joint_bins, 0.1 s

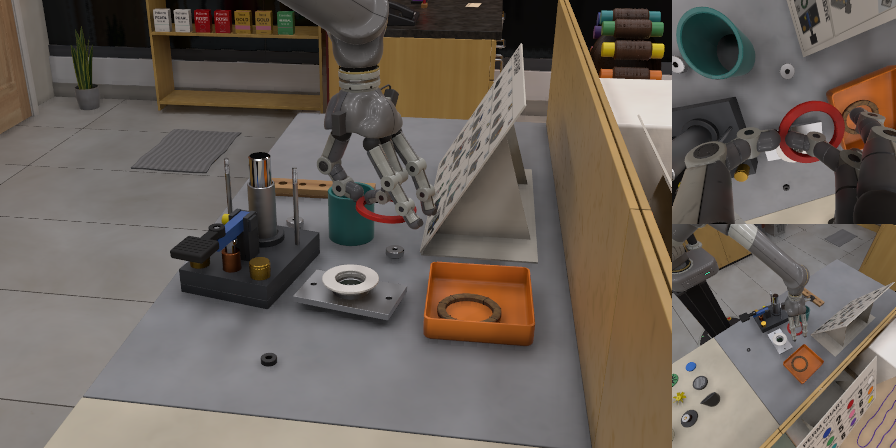R joints -19 52 6 71 -26 65 37, 702 249 129, 5 -3 -100, 88 -47 5, 5, tips 0 -17 158, 30 94 176, 0 12 161, -30 105 172. Torso joints 853. Base. Camera 812 -893 625, -12 90 -42, 99 13 -2

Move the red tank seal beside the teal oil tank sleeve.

119 130 125 124 130 131 145 0 128 128 128 128 128 128 128 128 128 128 128 128 128 128 128 128
